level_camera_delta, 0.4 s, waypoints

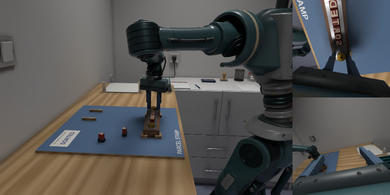R 295 45 1153, -100 7 -1, -1 4 100, 110. L 34 303 881, 0 100 0, -91 0 42, 32. Base. Camera 363, 0 29 96, 100 -1 0

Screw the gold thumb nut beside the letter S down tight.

L500500500500500500490 B500500500
